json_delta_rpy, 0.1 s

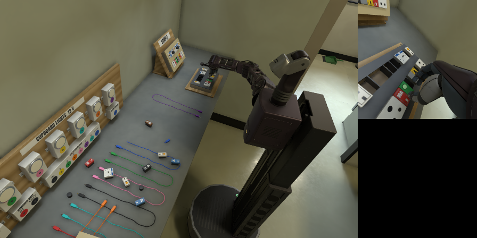R 354 -686 103, 0 1 -100, -7 -100 -1, 23, tips 13 22 105, 20 57 105, 5 57 105, -8 33 56, -18 33 50. Base. Camera 324 784 1026, 10 -71 -70, -97 -24 10

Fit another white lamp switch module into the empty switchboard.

{"arm": {"position": {"x": 3.6, "y": 24.5, "z": 1.8}, "rotation": {"roll": -0.1, "pitch": 0.0, "yaw": 6.4}, "grip": 0.44}}
